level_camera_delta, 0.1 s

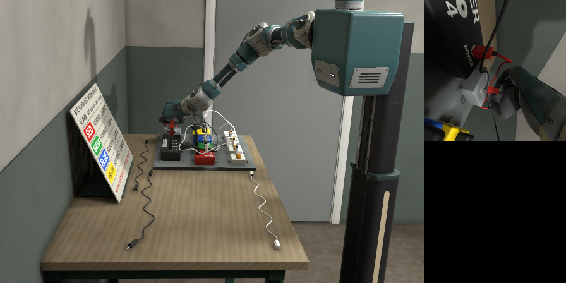R -150 531 2009, -7 62 78, -100 -2 -8, 4, tips 19 33 106, 19 60 108, 6 44 66, -10 42 59, -22 40 54. Base. Camera 591, 1 29 96, 100 -3 0

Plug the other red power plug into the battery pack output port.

R500502499500500500497t500501499i500496498m500500500r500500499l500500500 B500500500
